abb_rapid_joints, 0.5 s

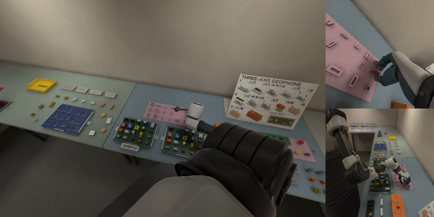R joints -26 43 100 -4 -65 75, 284 -542 38, -10 -15 -98, 58 -81 6, 18, tips 15 30 125, 23 63 125, 7 63 125, -10 40 66, -21 39 60. Torso joints 445. Base. Head -41 52. Camera 46 -56 737, 47 -41 -78, -66 -75 0
MoveAbsJ [-25.8,43.1,100.1,-4.4,-65.5,75.5], vmax, fine, tool0;
g_MoveTo 18.3;
Set_thumb [15.1,30.0,124.7];
Set_index [23.4,63.3,125.5];
Set_middle [6.6,63.3,125.3];
Set_ring [-9.8,40.1,66.0];
Set_little [-21.4,38.9,59.6];
Set_torso [444.7];
Set_base [0.0,0.0,0.0];
Set_head [-41.3,51.5];

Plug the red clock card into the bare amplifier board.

MoveAbsJ [-24.7,41.0,97.7,-6.1,-63.6,74.6], vmax, fine, tool0;
g_MoveTo 0.2;
Set_thumb [15.1,40.7,124.9];
Set_index [23.5,53.8,125.6];
Set_middle [6.6,54.6,125.5];
Set_ring [-9.9,40.0,66.1];
Set_little [-20.9,38.8,59.0];
Set_base [-0.1,-0.1,0.0];
